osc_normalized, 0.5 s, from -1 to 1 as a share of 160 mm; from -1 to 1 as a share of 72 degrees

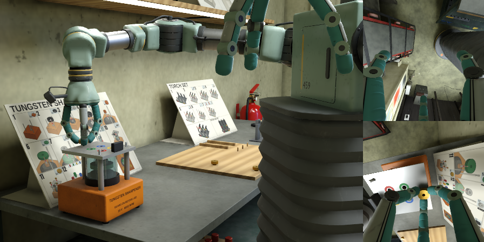R 620 -237 181, -1 0 -100, 14 -99 0, 19, tips 0 -17 146, 16 9 146, -15 9 146. L 346 359 387, 0 0 -100, 0 -100 0, 142, tips 0 82 147, 71 -41 147, -71 -41 147. Base. Camera 537 852 397, -16 -97 -16, -99 16 0

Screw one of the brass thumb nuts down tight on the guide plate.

[-0.003, 0.003, -0.001, 0.001, 0.001, -0.815, 0.94, 0.000, 0.006, 0.000, -0.006, -0.003, -0.003, 0.007, 0.000, -0.003, 0.000, 0.000, 0.000, 0.000, 0.000, 0.000, -1.00, 0.000, 0.000, 0.000, 0.000, 0.000, 0.000, 0.000, 0.000, 0.000, 0.000, 0.000, 0.000]
